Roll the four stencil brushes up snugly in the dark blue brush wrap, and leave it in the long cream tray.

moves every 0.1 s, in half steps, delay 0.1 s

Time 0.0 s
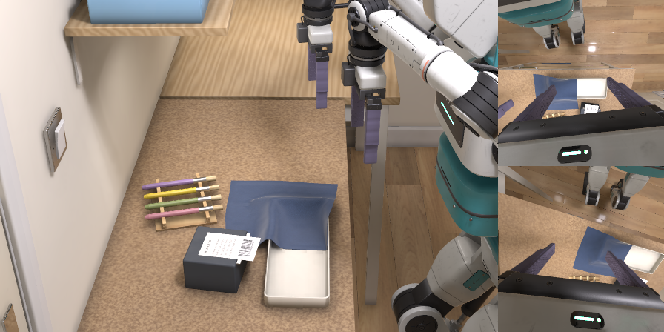C533 R534725672500600500506500400128e572672735 L550712594500600500506500400128e588659530

hold
B501500495
B505500483
B510500468
R499502503 B515499454
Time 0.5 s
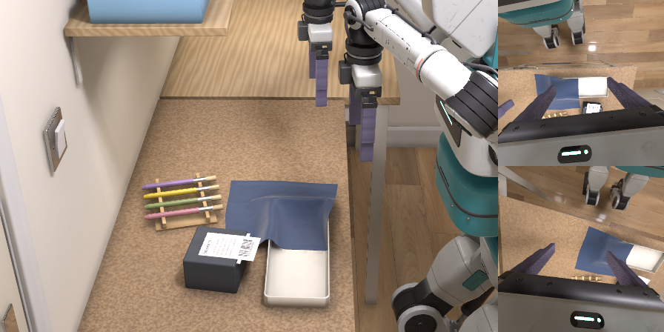C533 R534725675500600500502500400128e574672736 L548712596500600500502500400128e585659531

L499500503 B518499442
L499500503 B520499435
R501500502 B520499433
B520499434
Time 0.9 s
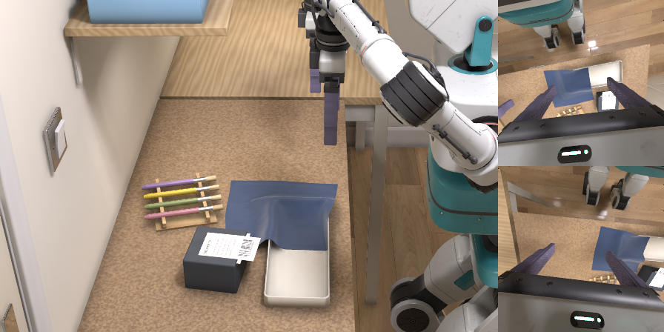C533 R536726693500600500484500401128e585672746 L535712613500600500484500401128e561658541

L501500502 B518499439
B516499449
B512499462
L501500497 B507500477
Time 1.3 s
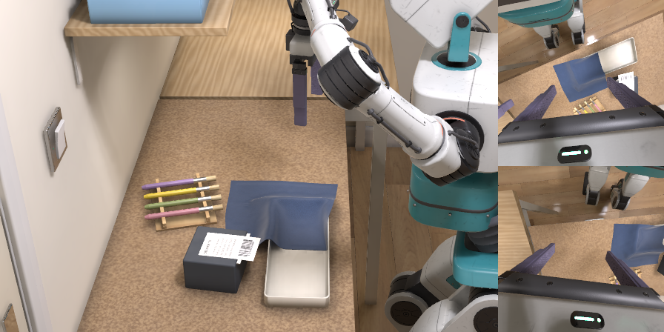C533 R541726711500600500466500406128e602672754 L525713633500600500466500406128e535658560

R499498498
R499498496 L501498496
hold
hold
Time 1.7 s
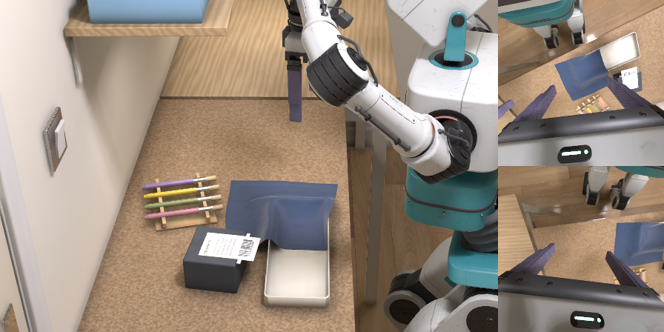C533 R542725712500600500465500406128e602672755 L525712634500600500465500406128e533659561

hold
R480516492500498500460 L510520509500498500460
R455534482500494500460 L518544519500496500460
R428554473500492500460 L526570531500494500460
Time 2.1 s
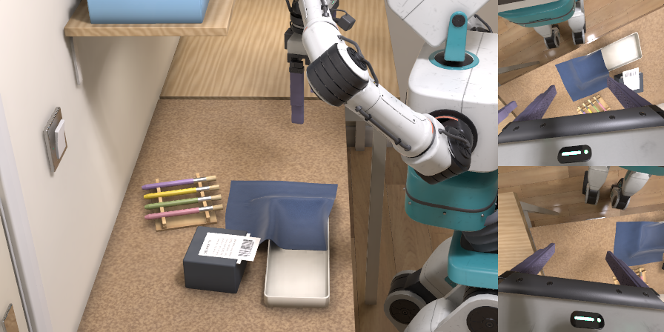C533 R537729710500600500467500406128e598673753 L527717636500600500466500406128e533659562

R411568464500490500500 L534586541500492500500e489502534
R403576461501490502460 L540594545500492500460e488500545
R400578459501490502460 L540596545502492499460e485502552
R403578454499488503460 L536598547502492499460e483506559
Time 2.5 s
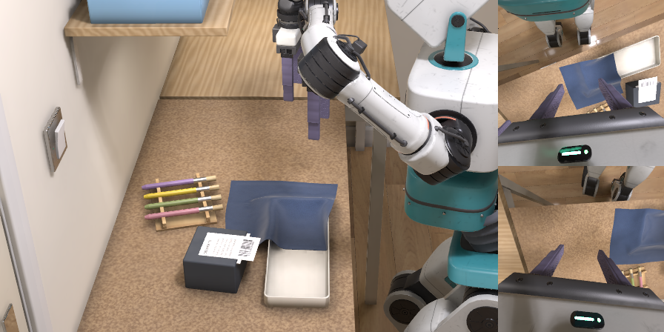C533 R517745702501600500474501404064e579678743 L535737646500600500472499404066e530659572

R408580446499488503464 L531600546502490499462e485512569
R416582437501488502500 L525600546502490499500e484518574
R423580428501486504500 L519598546502490499500e485522578
R433580420499486504500 L510598545502490499500e486528579
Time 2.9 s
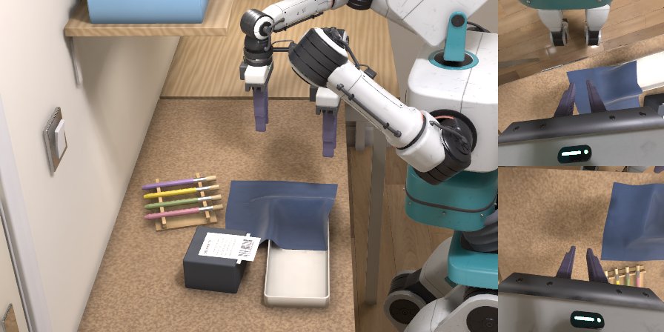C533 R498763688501600500483501401028e562689727 L541759656500600499479499402028e526663589

R440576417499486503500 L505592545502490499500
R451564428499488503500 L503576537502490499500
R463548445501490502500 L501558527501494502500
R478526470 L502532516501496502500
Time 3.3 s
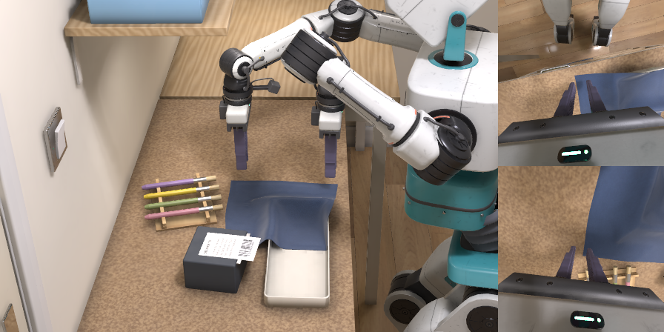C533 R487777673501600500492500400028e552701709 L542777664500600499486499401028e524670603

R491510488 L500512506
R497502497
hold
hold
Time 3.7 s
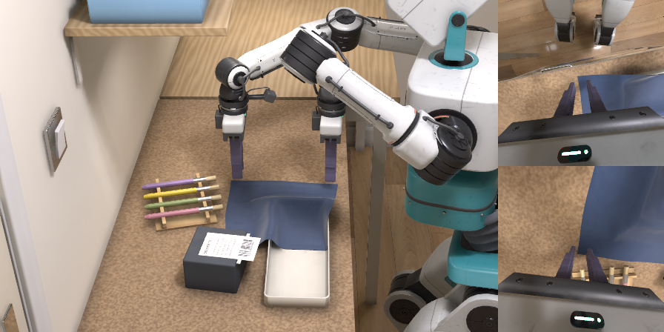C533 R486778671501600500493500400028e552702706 L542778665500600500487500401028e524670604

hold
R499516496 L499518496
R500534494 L498536494
R501536496 L500538494
R499526498498500501494 L501526497500500500494e502506510
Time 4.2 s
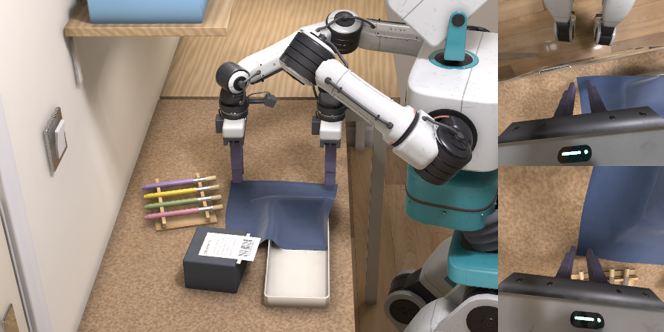C533 R486782671500600500493500400028e551704706 L542782664500600500487500401028e523672605

R499514498 L501514497
R499506498501500502472 L499506496500500500472
R500506494 L499506498
L499506496
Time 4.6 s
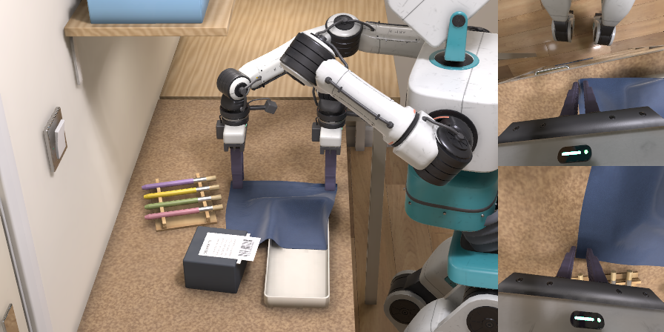C533 R486785669499600499493499400008e551705706 L542785663500600500487500401003e524673606

hold
R500506500
hold
hold
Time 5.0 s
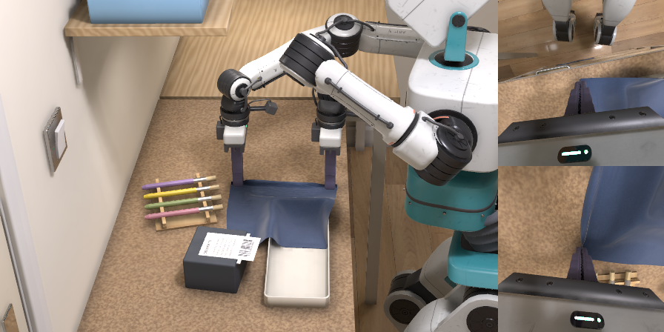C533 R486785670499600500493500400003e551705706 L542785663500600500487500401003e523673606

R500496513 L500496511502500499500
R501486527 L501486525504500499500
R502482542 L504482541506500500500
R504484547 L505484549506498500500
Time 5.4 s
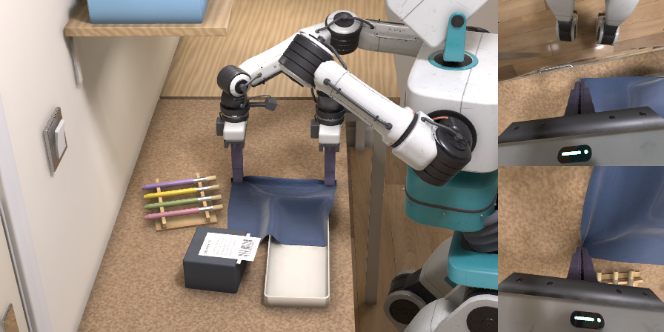C533 R486783675499600500493500400003e552704710 L542783668500600503487503401003e524673607

R504490558 L505490562508498499500
R504496569e513488542 L504496571510498498500e508512535
R505500573499502498500 L504498577513498500500e512514538
R505500573 L504500577513498500500e509518537
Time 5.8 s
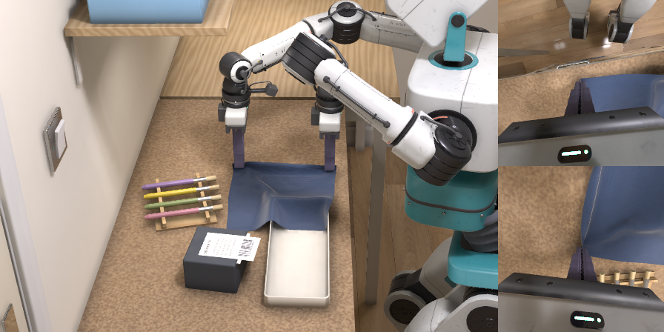C533 R487781687499600500493500400003e555702717 L543781681501600508488508401003e525675612

R504502571 L505502573512498498500e508520535
R505504566502500499500 L504502569512498498500
R504506558 L503504563511498500500
R504508552 L503506556509498501500
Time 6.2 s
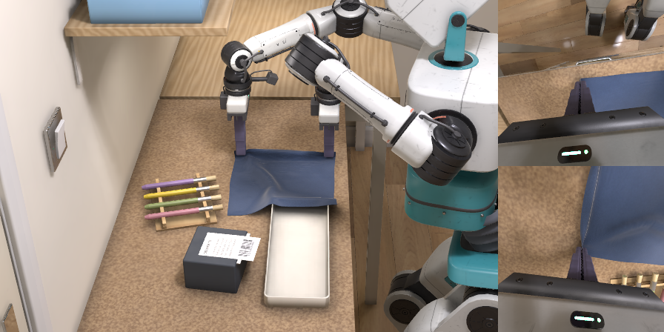C533 R488782704500600500492500400003e559702727 L544782698502599517490517402003e528681622

R504510552 L504508552508498499500
R502510548 L502508548508498499500
R501508533 L502508535506498500500
R500504519 L501504521
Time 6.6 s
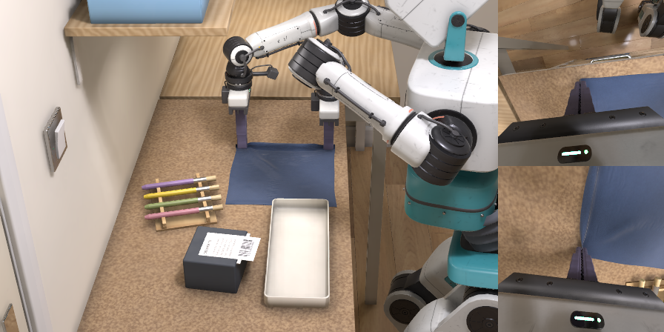C533 R489784713500600500492500400003e560703731 L545783708502598521491521403003e529685626

R501502508 L501502508
hold
R500500500
hold
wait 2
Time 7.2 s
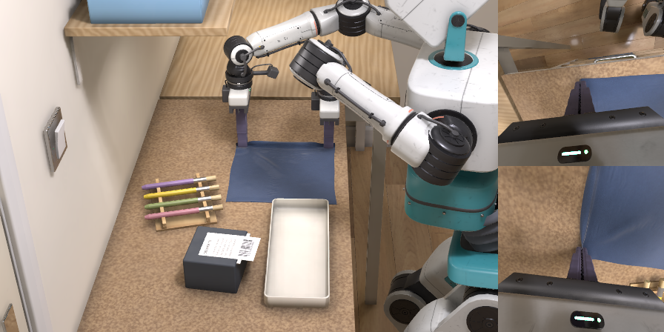C533 R489784714500600500492500400003e561704732 L545784709502598522492522403003e530686628

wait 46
R500498500500502500512 L500498500500500500512
hold
R500496500 L501496502
R500492500 L501492502
R500474500 L500474500e504482492
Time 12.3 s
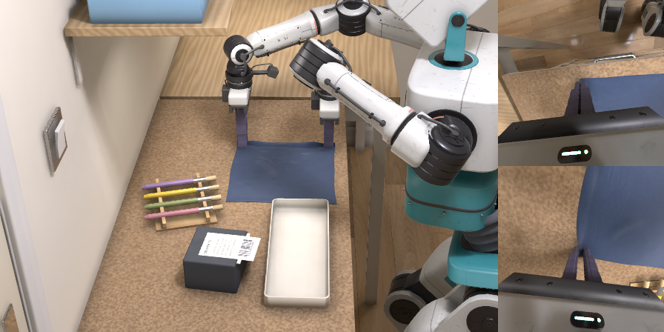C533 R489784714500600500491500400015e561703732 L545783710502598522492522403015e530686628

R501454502500500500514 L495454498500500500516e503472484
R505444509499510498500 L481446481500498500500
R513446519498522494500 L459450464500496500500
R522458530498534490500 L432458441499494503500
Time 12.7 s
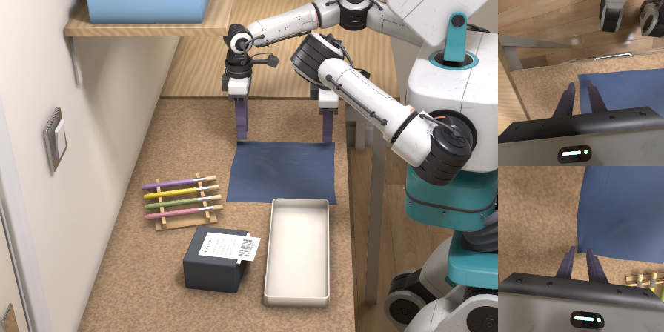C533 R490775715501600500488500401029e562699733 L543775708502597522492522403031e529681624

R527466539497544486500 L411468424499494503500e465478419
R532468542495550485500 L401474414498494501500e466482410
R533468544493552488500 L401476413496492501500
R536472542493552488500 L398478418497490503500
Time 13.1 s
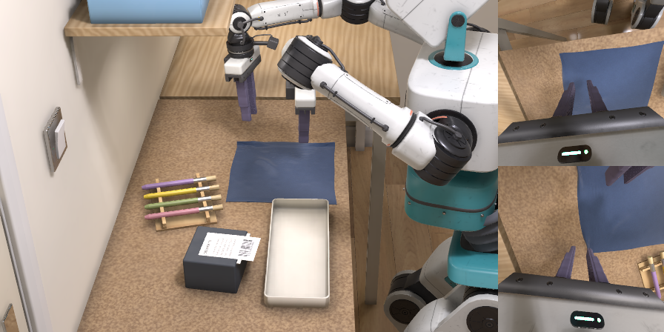C533 R496766724510599494453500412029e565696736 L522766690499598522497522402031e520675602

R544474533491554488500 L393480426497490503500
R554478521490556489500e545484550 L385490435497490503500e484512449
R564484513487556488500e560482559 L379496446497490503500e488516466
R574490505486558490500 L374502458497490503500e484526486
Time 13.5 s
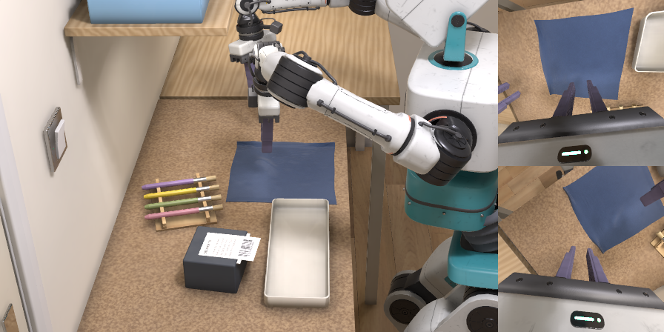C533 R505761730513598484424500435029e571694744 L501763676496598521503521402031e517677591

R578492498484560491500 L373510465498488505500
R580494492483560493500 L372512469496488506500
R580494492483558495500 L372512469496488506500
R573494495484552497500 L384510474498490505500
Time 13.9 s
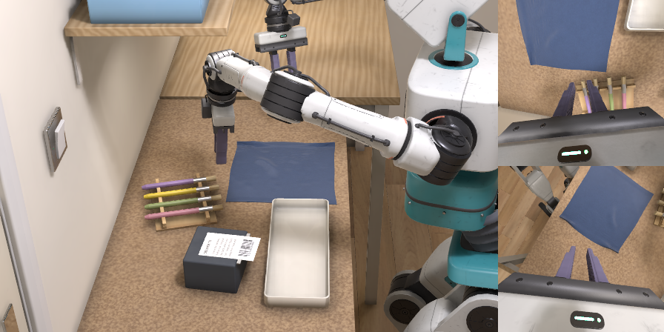C533 R522759730508594468403499474029e591692759 L473764667492598518511519402031e513685590

R560496495487542498500 L403508480499492504500
R538498495490528497500 L438506488499494503500
R520500497495514498500 L469502496499496503500
L488500502
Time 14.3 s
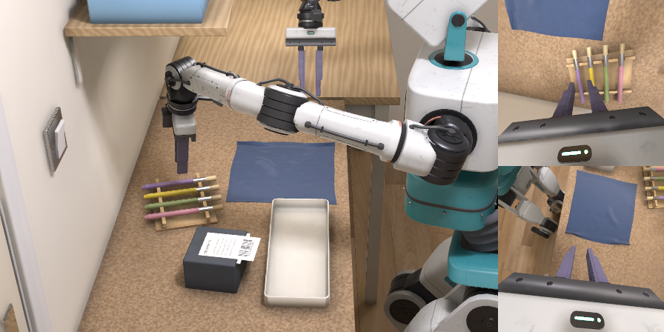C533 R535758729497591458400499507029e612695767 L452766662490598516517517403031e511695597

hold
hold
hold
L498518507e503502509
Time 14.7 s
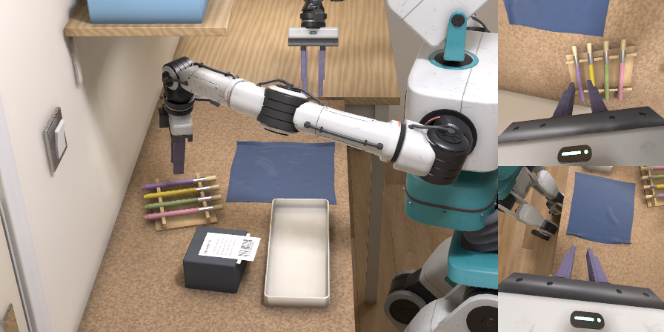C533 R536758729496591458400500509029e613695768 L451766662489598516517517403031e512695599

L499538515
L498550518
L497554516
L495548510
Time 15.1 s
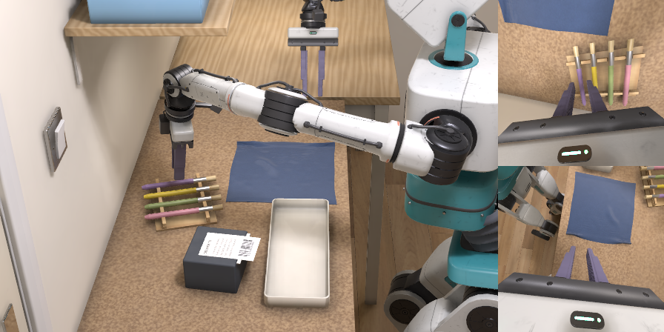C533 R536758729496591458400500508029e613695768 L451773665489598516518517403031e512699602

L496536508501500502478
L497520503
hold
hold
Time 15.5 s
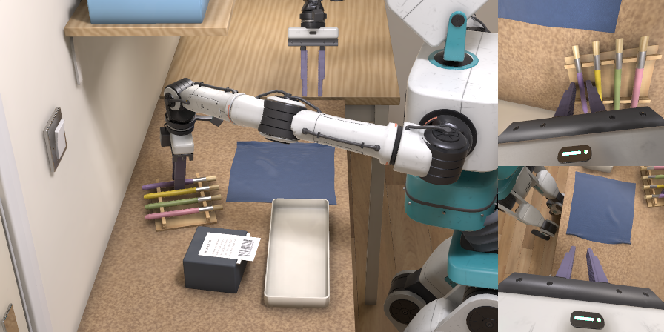C533 R536758729496591458400500508029e613695768 L450781666488598516517518403013e512704604

L500494500
L500472500
L504450501500504500500
L525444506497518499490
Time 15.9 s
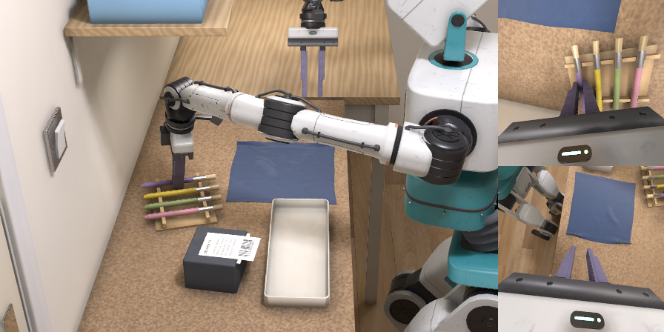C533 R536758729496591458400500508029e613695768 L450777666488598516517518403013e512701604

L550450510496534499500e503454480
L575470513494552500500e502454471
R500498500 L591490516494564500500e502466470
L598500518494570500500e502476476
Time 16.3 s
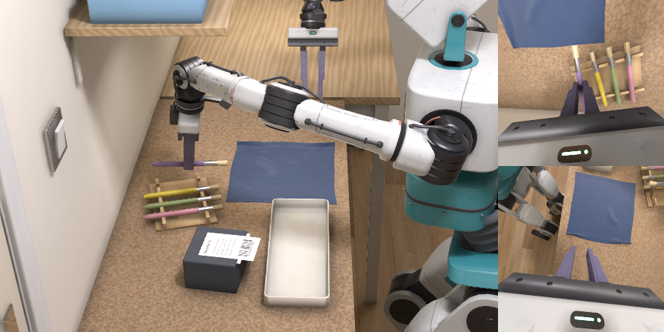C533 R536758729496591458400500508029e613695768 L463769669492599515486514402013e512692598

L600502517494570500500e503480484
L600500517494570500500
L600500517494570502500
L600500517495570504500
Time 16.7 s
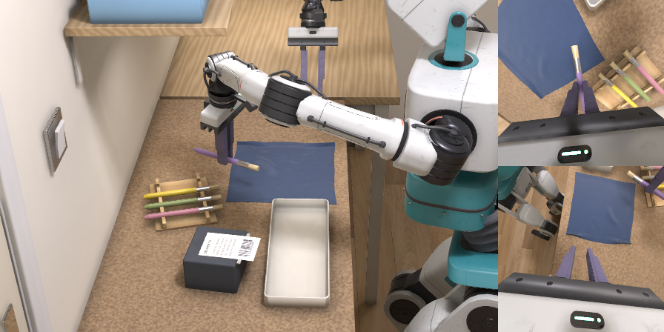C533 R536758729496591458400500508029e613695768 L484769673498599513437509423013e513688595

L598500518495570504500e508484510
L598502518495570504500
L598508518498568505500
L593524517498564505500
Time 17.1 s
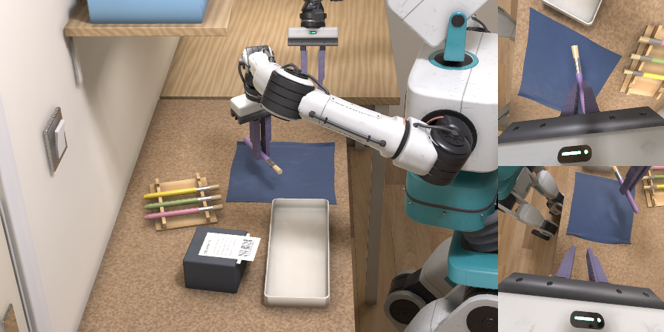C533 R536758729496591458400500508029e613695768 L506769676500600510406504466013e514686597

L582540515498558505500e503510526
L562542512499544503500e502512525
L541532509501530502500
L522518503
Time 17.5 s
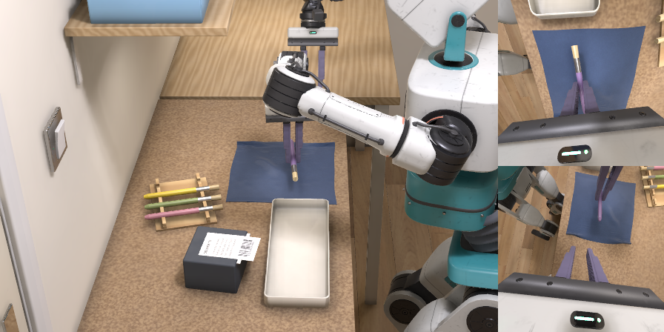C533 R536758729496591458400500508029e613695768 L522777679500600508400500505013e515688603

L507506502502504499500
L500500500
hold
L500500500
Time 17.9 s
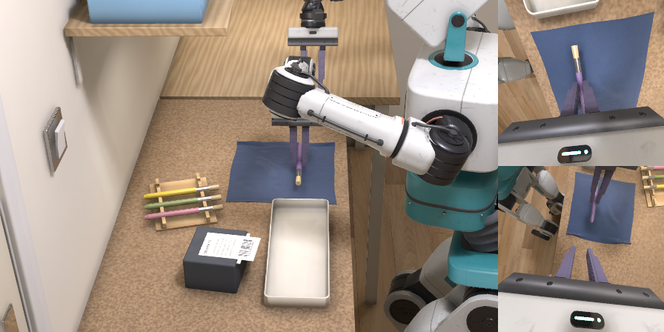C533 R536758729496591458400500508029e613695768 L524778680501600509400500509013e515688602

L500512500
L500524500
L500526500
L498524501498498501510
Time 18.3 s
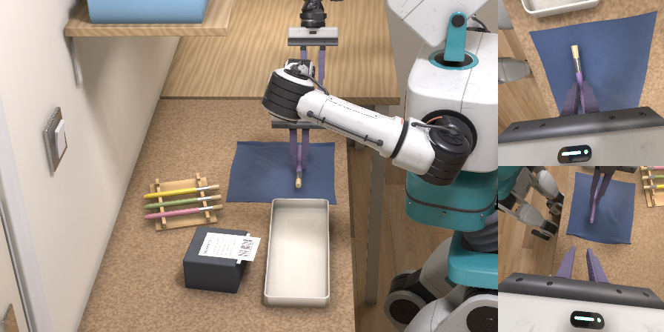C533 R536758729496591458400500508029e613695768 L524781680501600509400500509013e514690603

L500514500498498501508
L500504500500500500500
hold
hold
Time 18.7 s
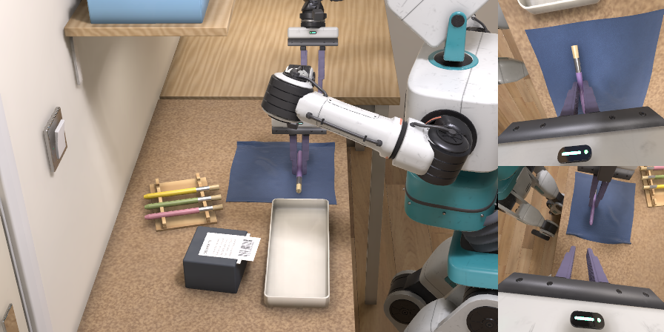C533 R536758729496591458400500508029e613695768 L524784680500600508400500508023e514692604

hold
L500496500
L500476500
L497450499e505474492
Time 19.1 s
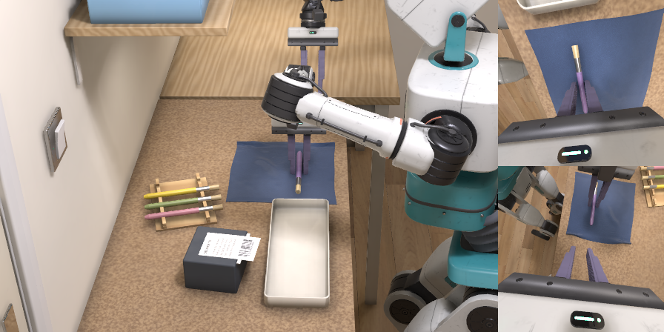C533 R536758729496591458400500508029e613695768 L524784680501600509400500508021e514692604

L488434496500492500500e507464485
L473432491499480498510e507466478
Re502494499 L446454481499460498500e501480474
L422480473501442497500e495492468
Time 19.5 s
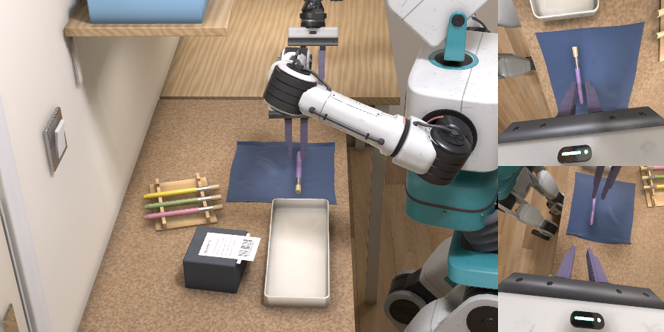C533 R536758729496591458400500508029e613695768 L520770678500600509400500497021e515684599

L410492469501434496500e494498470
L407494467501432496500e495500474
L407496467501432497500e496500478
L410496469502432499500
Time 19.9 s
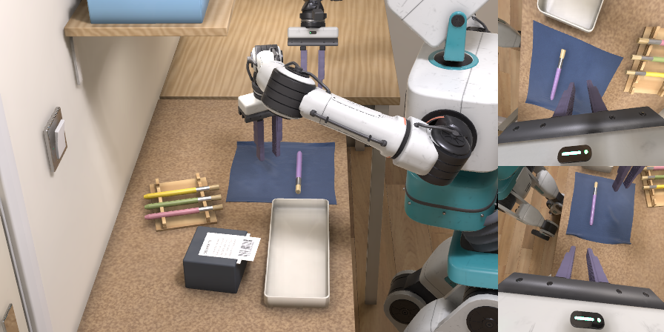C533 R536758729496591458400500508029e613694767 L503768672499600509411503455031e514684594

L408496469502432499500
L408496469502432499500
L410496469502432499500
L410496469502434499500e498508507
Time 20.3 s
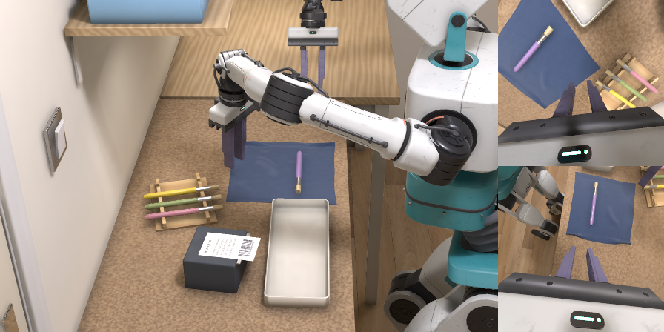C533 R536758729496591458400500508029e613694767 L482767665496600509446505416031e513686591

L411500470503436501500e498510513
L415504471503438501500e497516516
L427510473503446501500
L439514479503456501500
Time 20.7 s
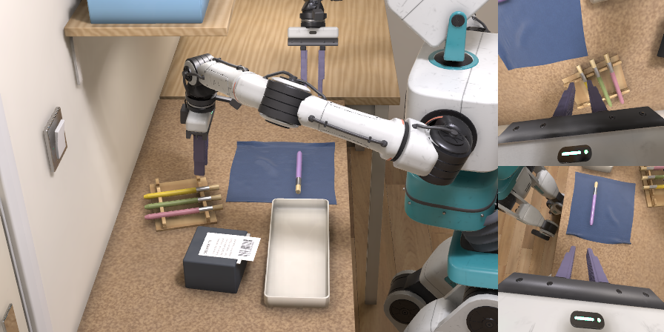C533 R536758729496591458400500508029e613694767 L461767658492599508498508400031e512690594

L462512488501472502500
L481506494501486502500
L492500496
hold
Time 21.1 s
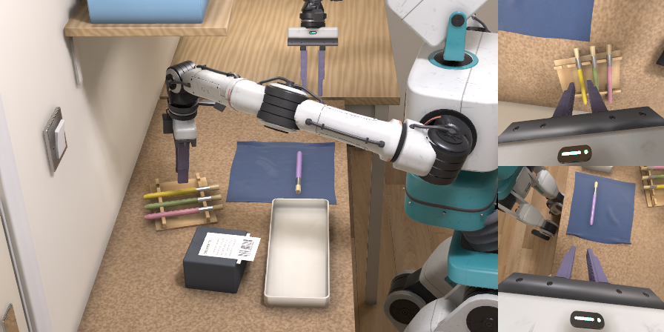C533 R536758729496591458400500508029e613694768 L454769655490599507517509402031e512693597

hold
hold
L497526503
L495552504
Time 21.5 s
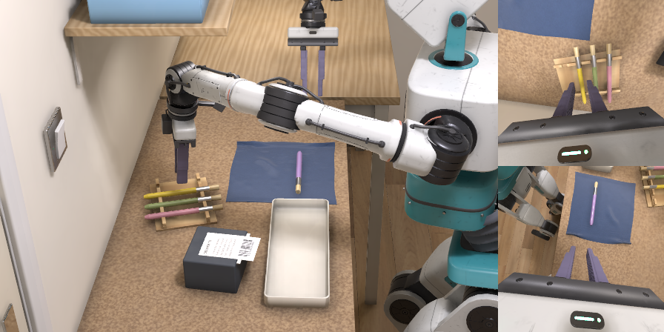C533 R536758729496591458400500508029e613694768 L453771655490599507517509402031e511694597

L495560504
L494548502500498500478
L496528501
hold
